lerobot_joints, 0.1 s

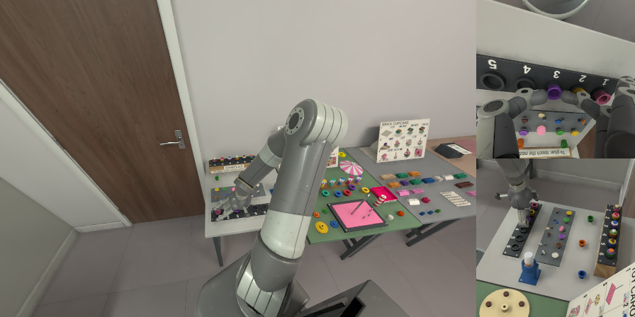R joints 64 32 40 139 -60 16 -55, 421 -141 30, 19 6 -98, 24 97 10, 20, tips 0 -25 157, 30 114 166, 0 19 161, -30 116 164. Torso joints 748. Camera 11 111 826, 64 -41 -66, -54 -84 0
{"j1.pos": 64.5, "j2.pos": 31.6, "j3.pos": 40.1, "j4.pos": 139.0, "j5.pos": -60.4, "j6.pos": 15.8, "j7.pos": -54.8, "grip.pos": 13, "thumb_x.pos": 0.0, "thumb_y.pos": -25.0, "thumb_z.pos": 157.2, "index_x.pos": 30.3, "index_y.pos": 114.5, "index_z.pos": 165.7, "middle_x.pos": 0.0, "middle_y.pos": 18.5, "middle_z.pos": 160.8, "ring_x.pos": -30.3, "ring_y.pos": 115.9, "ring_z.pos": 163.6, "t1.pos": 747.9}

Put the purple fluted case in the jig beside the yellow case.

{"j1.pos": 67.6, "j2.pos": 31.5, "j3.pos": 43.6, "j4.pos": 138.4, "j5.pos": -58.6, "j6.pos": 18.2, "j7.pos": -58.0, "grip.pos": 18, "thumb_x.pos": 0.0, "thumb_y.pos": -29.1, "thumb_z.pos": 157.2, "index_x.pos": 30.3, "index_y.pos": 115.5, "index_z.pos": 164.7, "middle_x.pos": 0.0, "middle_y.pos": 22.5, "middle_z.pos": 160.8, "ring_x.pos": -30.3, "ring_y.pos": 116.0, "ring_z.pos": 163.5, "t1.pos": 747.8}
